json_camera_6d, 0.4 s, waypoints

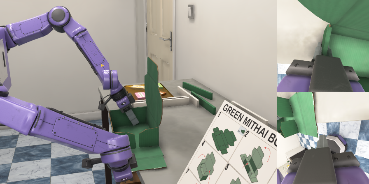R -43 256 1047, 8 54 84, 27 80 -54, 0. L -16 122 1453, 47 82 31, 16 27 -95, 13. Base. Camera 539, -3 -96 -27
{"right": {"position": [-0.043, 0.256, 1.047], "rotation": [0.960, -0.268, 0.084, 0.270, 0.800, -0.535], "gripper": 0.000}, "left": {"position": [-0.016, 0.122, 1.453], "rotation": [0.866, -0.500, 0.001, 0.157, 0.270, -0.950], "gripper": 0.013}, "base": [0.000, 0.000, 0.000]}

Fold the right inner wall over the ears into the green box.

{"right": {"position": [-0.046, 0.245, 1.075], "rotation": [0.959, -0.269, 0.086, 0.272, 0.800, -0.534], "gripper": 0.000}, "left": {"position": [-0.014, 0.125, 1.454], "rotation": [0.862, -0.507, 0.001, 0.159, 0.269, -0.950], "gripper": 0.004}, "base": [0.000, 0.000, 0.001]}
